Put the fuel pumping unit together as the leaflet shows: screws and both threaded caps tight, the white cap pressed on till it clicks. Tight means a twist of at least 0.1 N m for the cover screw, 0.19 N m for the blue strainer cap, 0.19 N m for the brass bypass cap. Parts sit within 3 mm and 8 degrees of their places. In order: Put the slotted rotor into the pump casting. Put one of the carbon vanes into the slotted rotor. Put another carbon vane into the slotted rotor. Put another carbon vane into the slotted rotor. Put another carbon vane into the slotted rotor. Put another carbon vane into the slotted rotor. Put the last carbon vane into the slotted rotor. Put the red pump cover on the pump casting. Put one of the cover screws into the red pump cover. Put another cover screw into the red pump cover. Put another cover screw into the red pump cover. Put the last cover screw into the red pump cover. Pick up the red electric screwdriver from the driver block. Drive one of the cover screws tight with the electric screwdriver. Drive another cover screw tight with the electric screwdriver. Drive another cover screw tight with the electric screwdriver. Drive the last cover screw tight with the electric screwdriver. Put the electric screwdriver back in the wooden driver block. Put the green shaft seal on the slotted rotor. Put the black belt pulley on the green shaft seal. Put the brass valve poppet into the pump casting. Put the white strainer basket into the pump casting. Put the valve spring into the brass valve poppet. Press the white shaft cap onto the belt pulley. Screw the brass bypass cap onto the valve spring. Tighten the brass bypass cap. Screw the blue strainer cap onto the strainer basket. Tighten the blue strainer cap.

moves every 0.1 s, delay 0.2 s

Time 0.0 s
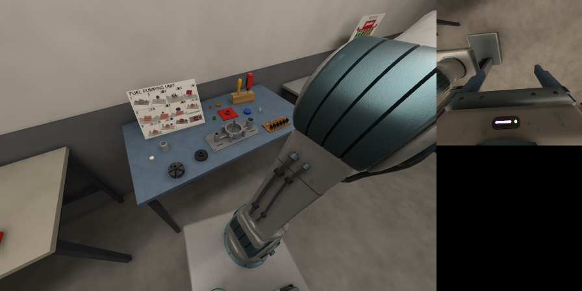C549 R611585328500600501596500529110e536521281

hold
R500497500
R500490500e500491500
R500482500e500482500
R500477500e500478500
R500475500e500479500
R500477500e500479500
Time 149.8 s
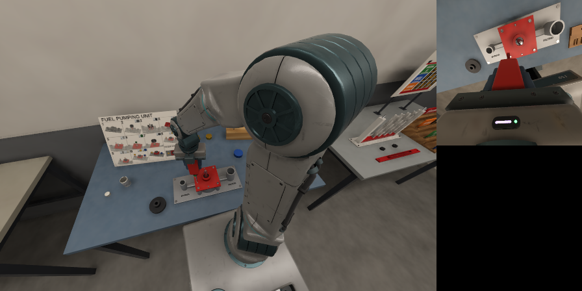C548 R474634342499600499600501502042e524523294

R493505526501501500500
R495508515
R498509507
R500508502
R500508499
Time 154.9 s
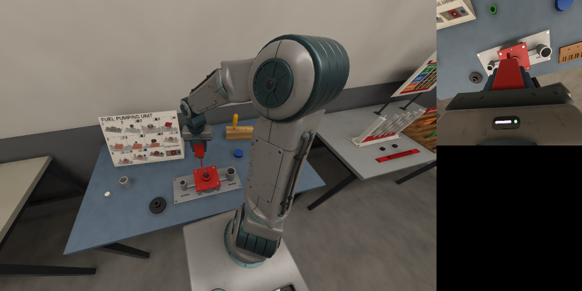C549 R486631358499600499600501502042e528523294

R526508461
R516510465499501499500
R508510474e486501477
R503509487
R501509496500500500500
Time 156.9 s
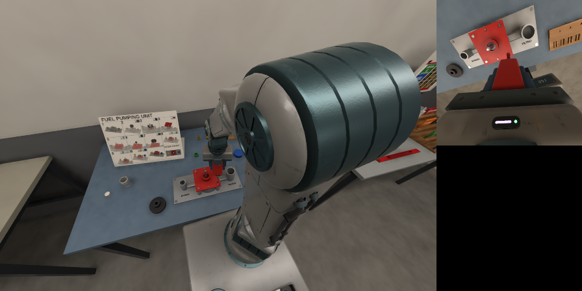C549 R501639339499600499600501501042e520521276

hold
hold
hold
hold
hold
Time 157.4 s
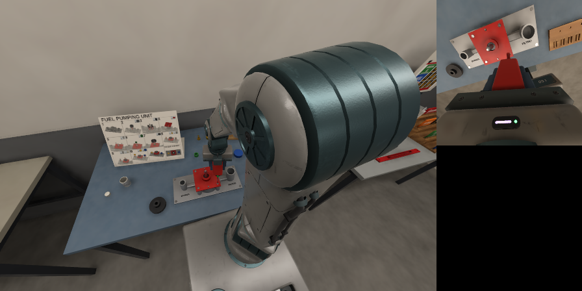C549 R501639339499600499600501501042e520521276

R501505499
hold
hold
hold
hold
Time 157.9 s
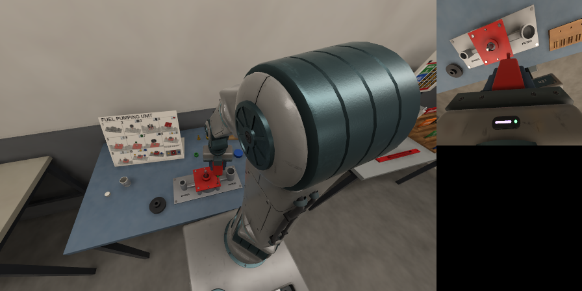C549 R501639339499600499600501501042e520521276

hold
R500504500
hold
hold
hold
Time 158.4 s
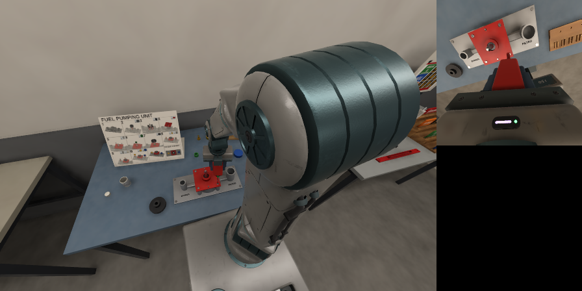C549 R501639339499600499600501501042e520521277

hold
hold
hold
hold
hold
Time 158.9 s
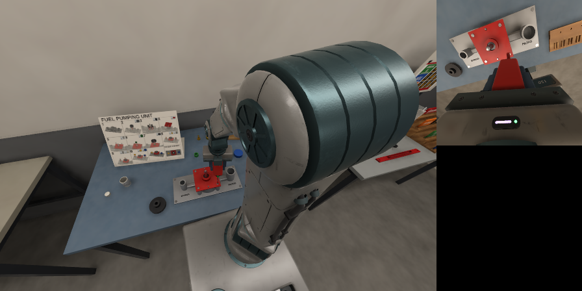C549 R501639339499600499600501503042e520521277

R500502499500501500500
R500499499500500500500
R500496499
R501492501
R504484507
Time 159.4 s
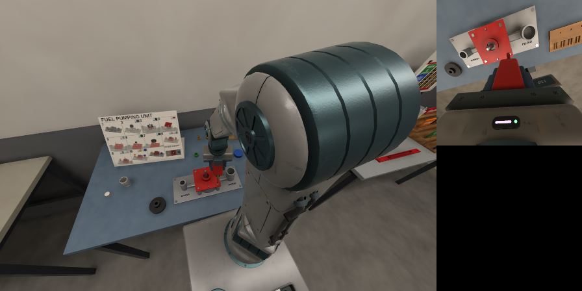C549 R501639339499600500600501503042e520521275

R508476515
R514481529
R520488542
R524493549
R524495550
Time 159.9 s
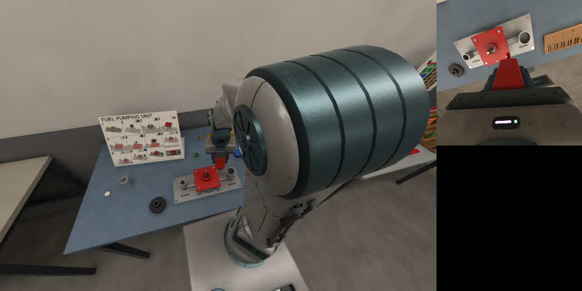C548 R506631348499600499600501503042e523521281

R523496549
R523498549
R523499549
R523499549
R522500549501501500500e524518538
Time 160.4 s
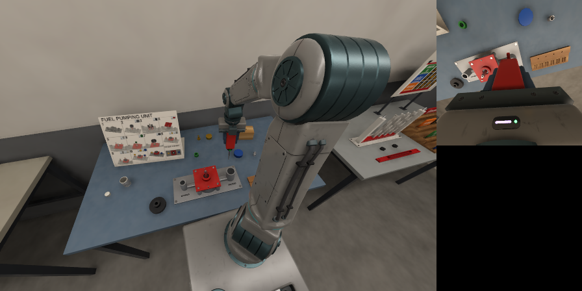C549 R518630375499600499600501503042e538526304

R523500549
R523501549
R522501549
R522502549
R523502549
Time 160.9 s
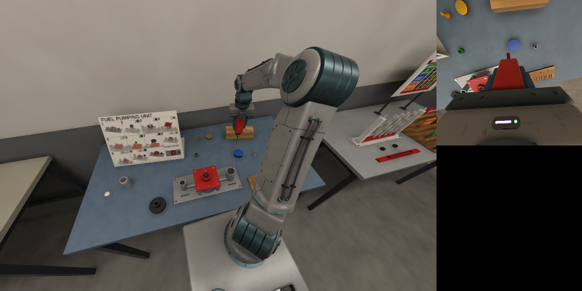C549 R531631401499600499600501502042e549537325

R523503549
R523503549
R522504548
R521505545
R515506535501501500500
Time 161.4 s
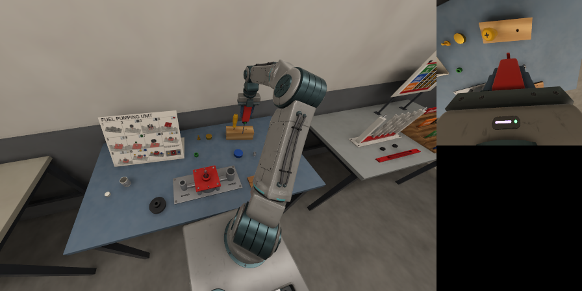C549 R544633428499600499600501502042e553556345

R510505523
R505502511
hold
hold
hold
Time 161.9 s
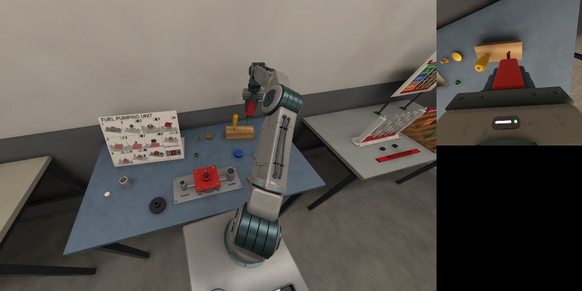C549 R550636441499600499600501501042e552568354

hold
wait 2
R499506500
R499515501
R500519501e505508503
R500519500
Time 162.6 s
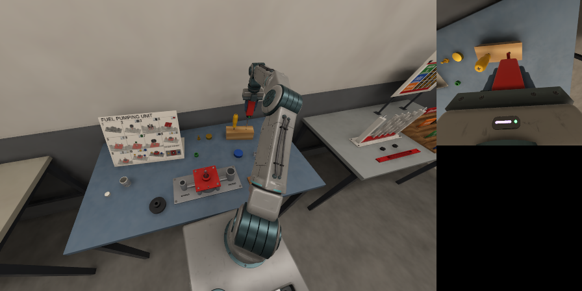C549 R550638442499600500600501501042e552568354

R500523499500499500500
R500527499
R500527500
R500521500
R500510499
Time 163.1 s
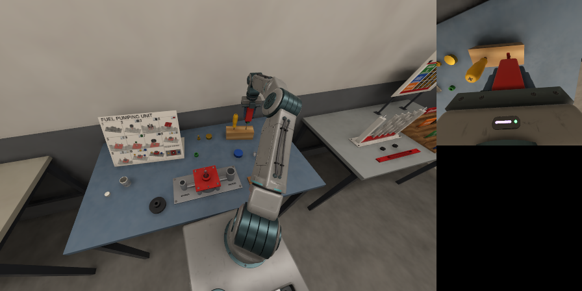C549 R550651441499600499600501502042e554573356

R500502499
hold
hold
R500500500500500500524
hold
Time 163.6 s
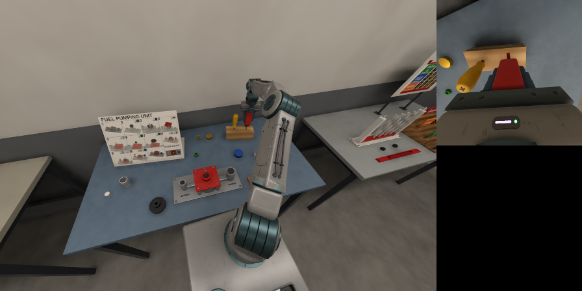C549 R550656441499600499600501502042e554574356

hold
hold
hold
hold
R500482500
R500464500
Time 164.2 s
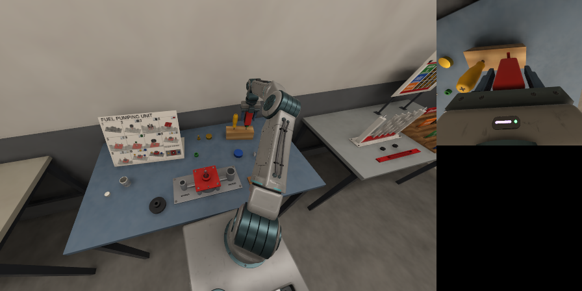C549 R550656442499600500600501502066e554574357

R499452500
R498451498
R494459492500498500500
R487472483500496500500
R477489472500494500500e501470478
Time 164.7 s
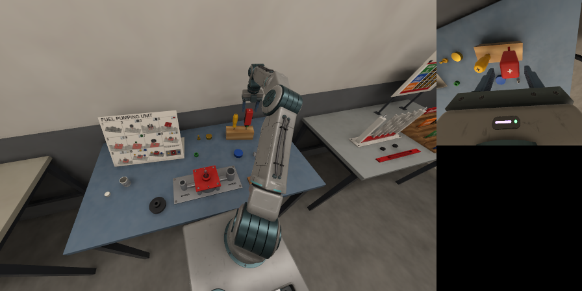C549 R549634440499600500600501503066e552565352

R468504465499493500488e501469475
R464515463499493500500e497473478
R462519466500492500500e493478482
R462522468500492500500e492484487
R462524470500492500500
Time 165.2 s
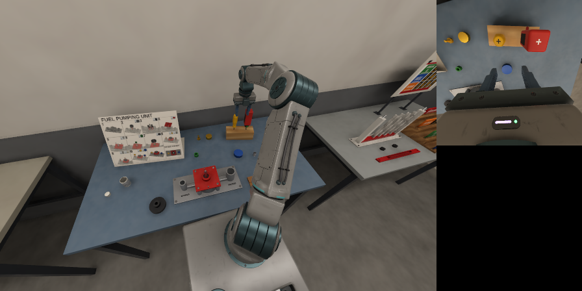C549 R532636423499600500599501516054e550550341

R461525473500493500500
R460526475500493500500
R460527477499492501500
R460528478499492501500
R459528480500493500500
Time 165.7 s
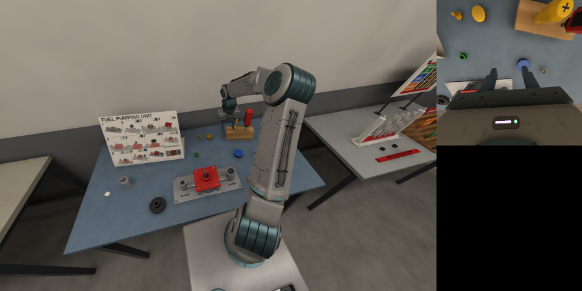C549 R511650408499600499595501530054e544547339

R458528481500493500500e482508511
R457529482500492500500e482511513
R458529485500492500500
R457530487500493501500
R457530488500493501500
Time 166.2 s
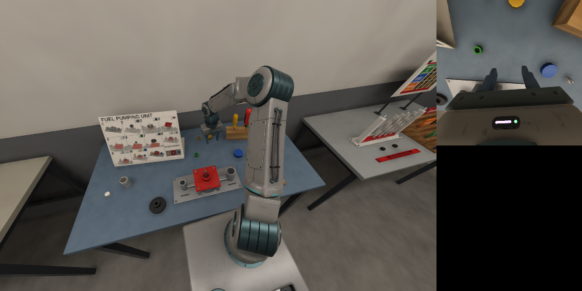C549 R488665398500600499590501543054e532552345

R459530490500493500500
R461528493501493500500
R469523496501494500500
R480517498500496500500
R490509499
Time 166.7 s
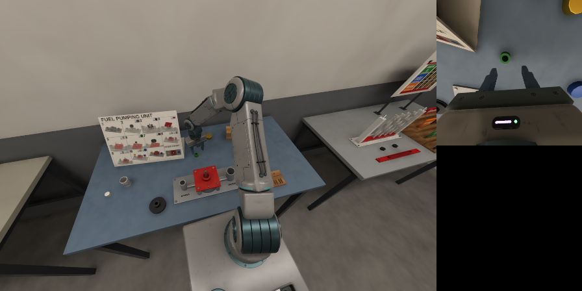C549 R468681393500600499584500554054e518561353

hold
hold
hold
hold
hold
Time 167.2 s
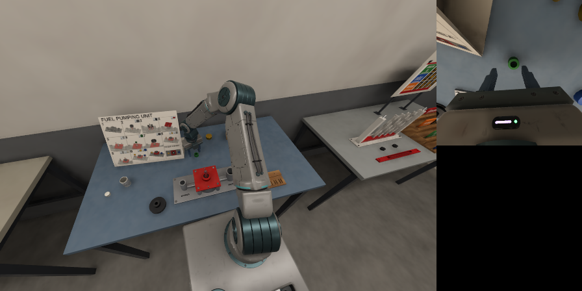C549 R465683393500600499583501555054e516564354

hold
R503507504
R505515509
R504517508
R502514504
R500507501
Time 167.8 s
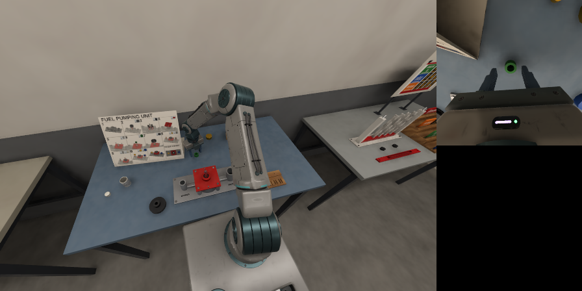C549 R466688396500600499583501555054e515567356

hold
hold
R500500499500500500460
R500500499500500500460
R500500500500500500460
R500500500500500500490
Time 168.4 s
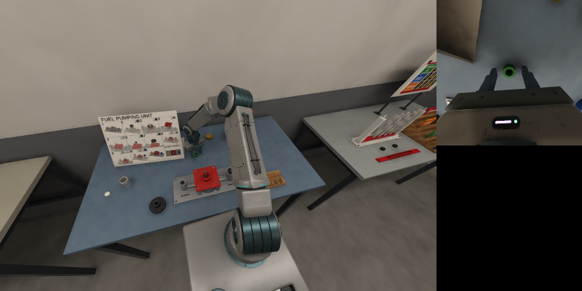C549 R466690396500600499583501555029e515568357

R500500500500500500490
R500500500500500500490
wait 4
R502487495500501500500e507490495
R505474488500503500500
R510466477500505500500
R513465467500507500500
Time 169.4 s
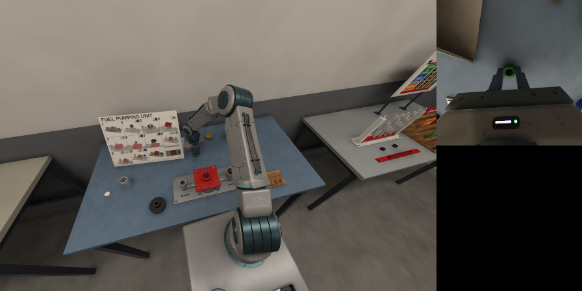C549 R467687394500600499584501554027e517564354

R515466462500507500500
R516467461499508500500
R516468461499508500500
R516468460499508500500
R517469459499508499500e513469458
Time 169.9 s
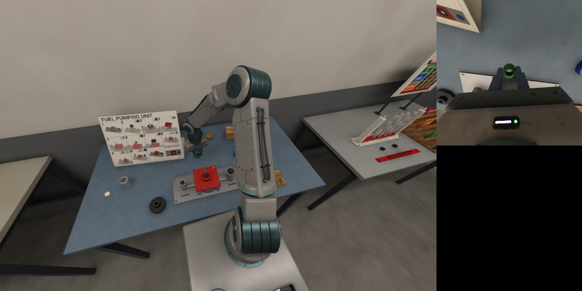C549 R474668377499600500590501543027e523543336

R517471458499508499500
R517475458499507500500
R515480460499507500500
R512491469499506500500
R508502480499504500500
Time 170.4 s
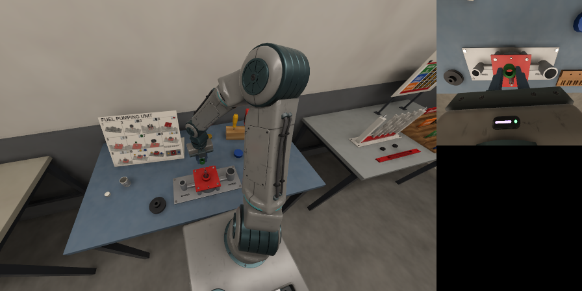C549 R483653355499600500596501529027e527528311

R504504491
hold
R500500499
hold
hold
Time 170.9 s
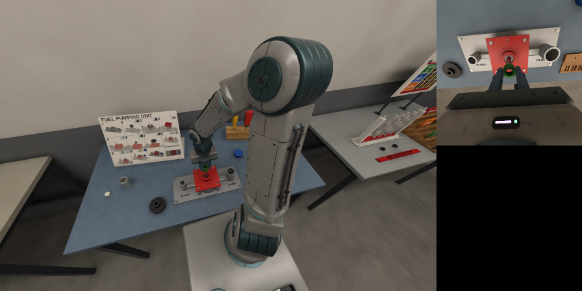C549 R486652347499600499597501525027e527526307

hold
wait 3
R500505500
R500509500
R499510501
R500509500
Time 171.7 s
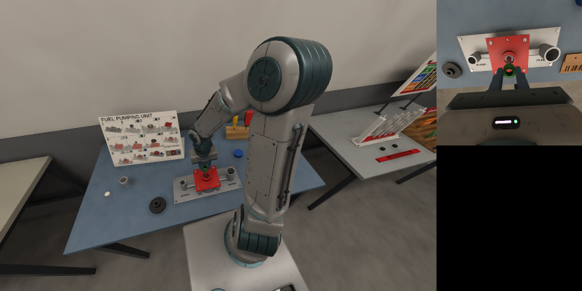C549 R486654347499600499597501524027e527527309

R500508500
R500507500
R500504500
hold
hold
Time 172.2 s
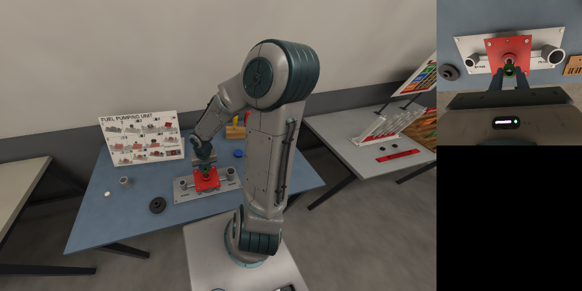C549 R486658347499600499597501525027e526529313

R500509500
R500519500
R500522500
R500520500
R500516499
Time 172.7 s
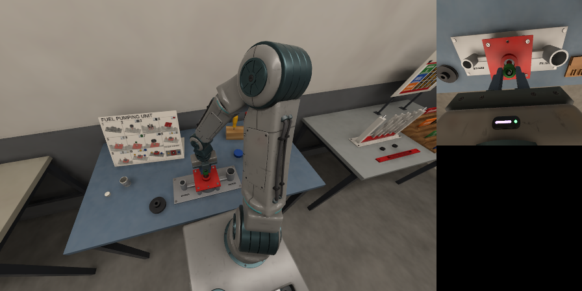C549 R486664347499600498597501525027e524531319

R500511500
R500506500
hold
hold
hold
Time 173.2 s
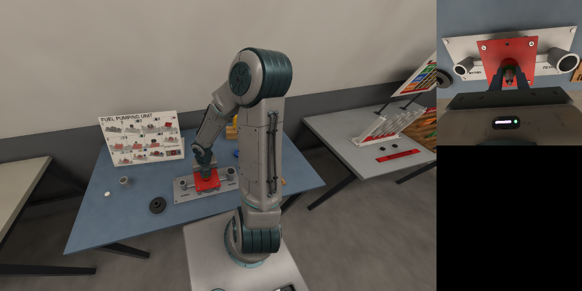C549 R486670347500600499597501525027e521534323

R500500500500500500515
R500500500500500500513
hold
hold
hold
hold
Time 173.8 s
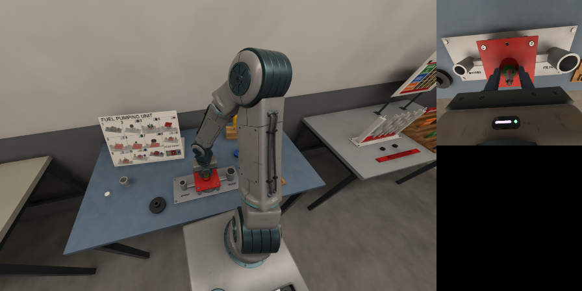C549 R486670347500600499597501525040e521534323

R500482500
R500465500500500500518
R499458498e516483464
R494462497e509486467
R480478491500499500500e497492482
R465495483e487500500
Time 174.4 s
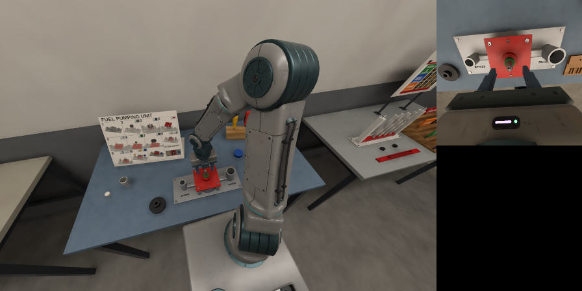C549 R485654346499600499597501525058e526527309

R456508478
R454515477500499500500
R454518476
R455520477
R456521477500499500500
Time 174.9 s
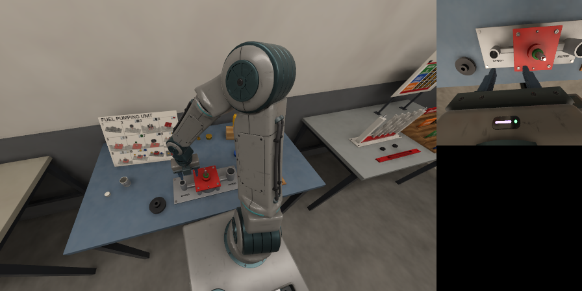C549 R462658335500600499596500526058e514530315

R456522477
R456523478500499501500
R457524478500499501500
R459524479
R462524480500499500500e462524504
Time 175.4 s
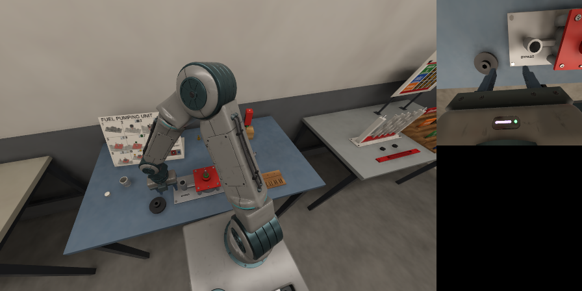C549 R439670323500600499596500528058e492540321

R471520485
R481516491500499501500
R491508495
R497502498
hold
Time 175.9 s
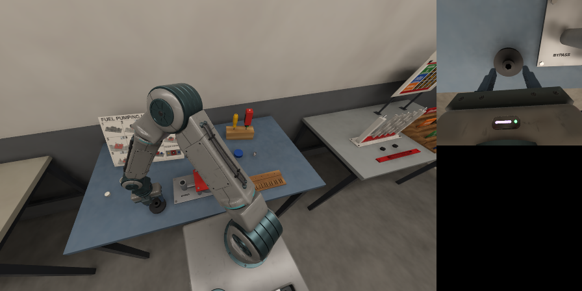C549 R425680316501600499596500529058e477550321

hold
hold
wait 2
R501508501
R501517502
R501519502
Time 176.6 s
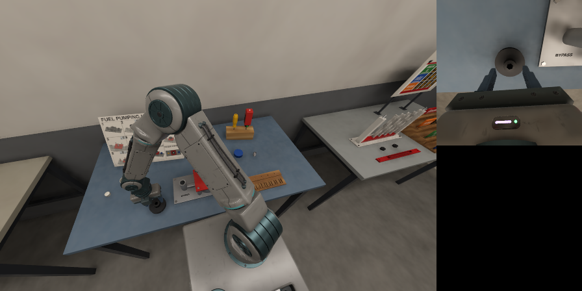C549 R425681316500600499596500529058e476550322

R500515501
R500508500
hold
R501500500
R501500500500500500460
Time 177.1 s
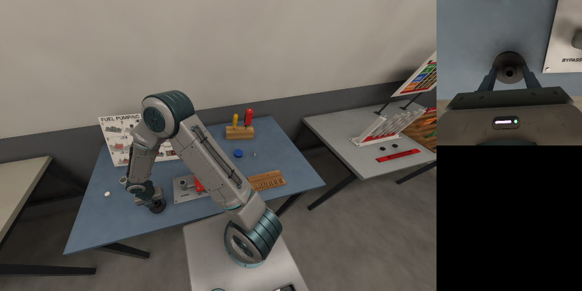C549 R426688316500600499596500529058e473554322

R500500500500500500460
R500500500500500500460
R501500500500500500490
R500500500500500500490
R500500500500500500490
hold
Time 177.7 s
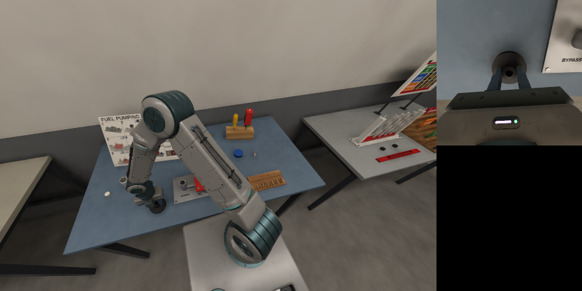C549 R426688316500600499596500529031e473554322

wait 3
R503485505500499500500
R507471511500498500500
R516464522500497500500
R524464531500495500500
R530467534500494500500e546481511
R534469533500494500500e546482507
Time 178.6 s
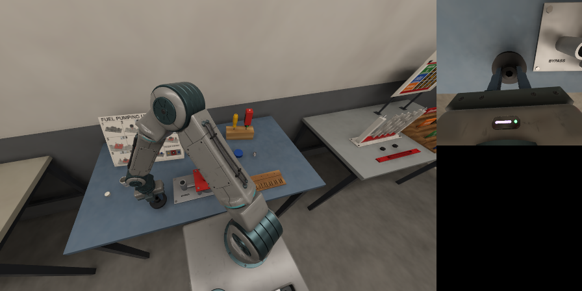C549 R430676323500600499594500533031e487545324

R538471531500495500500
R540472527499495499500
R543474524500494499500
R546475522500494500500
R549477517500495500500
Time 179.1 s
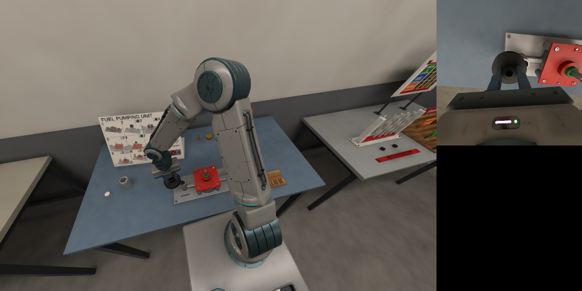C549 R450660340500600498590501543031e511536323

R550479513500495499500e536485477
R551484508500494499500
R550489505499495500500
R539498501500496500500
R525505499500497499500
